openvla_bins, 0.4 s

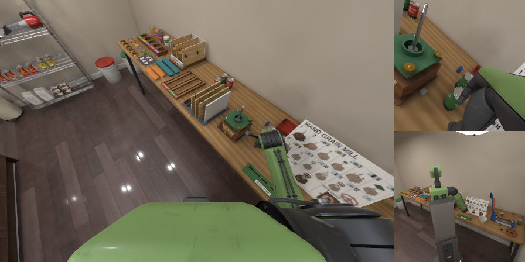R 331 62 710, 0 53 85, 63 -66 42, 21, tips 15 21 124, 15 72 125, 6 44 74, -10 40 66. Base. Head 0 58. Camera 803, 0 -53 -85

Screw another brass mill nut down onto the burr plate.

128 128 128 128 128 128 56 128 128 128 128 128 128 128 128 128 128 128 128 128 128 93 128 128
